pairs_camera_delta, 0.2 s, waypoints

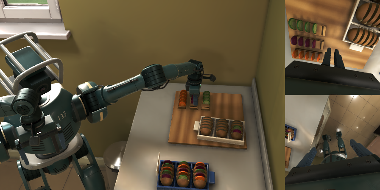R -312 184 1034, 7 79 62, -86 36 -36, 110. L 266 34 1614, 13 78 61, -20 62 -76, 12. Base. Camera 1136, -7 -79 -62

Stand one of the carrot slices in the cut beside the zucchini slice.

R: position x=+0 y=+0 z=+0 | L: position x=-56 y=-17 z=+61 rotation rx=+0.9 ry=-2.4 rz=+1.3 | base forward=-1 left=+0 turn_left=+0.0
